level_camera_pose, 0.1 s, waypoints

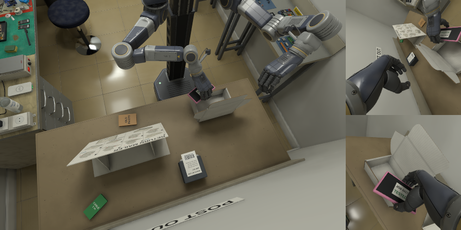R 187 832 456, -1 100 1, 68 1 -73, 69, tips 16 3 125, 21 88 125, 4 88 125, -12 88 122, -27 84 109. L 398 583 345, 12 91 -40, 96 0 29, 30, tips 16 -24 125, 21 -69 125, 4 -69 126, -13 -70 121, -27 -72 109. Base. Camera 983, 3 94 35, 100 -3 0
R547708364499600501568501427069t500500500i500500500m500500500r500500500l500500500 L600646336512591460596500529030t500500500i500500500m500500500r500500500l500500500 B500500500

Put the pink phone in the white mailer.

R552711363500600500557500418055t500528497i500484499m500491499r500497500l500499500 L600646336512591460595501530032r500501499 B500501500
